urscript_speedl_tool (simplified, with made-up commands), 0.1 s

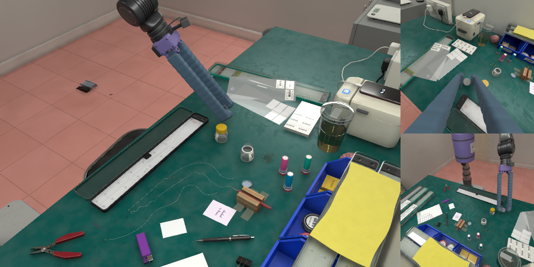R 57 703 935, 58 81 -8, -12 0 -99, 31. Camera 767, -2 65 76, 100 3 0

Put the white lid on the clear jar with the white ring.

speedl(in_tool([0.097, 0.193, -0.028, -0.33, 0.05, 0.24]), a=5)
rq_move(219)
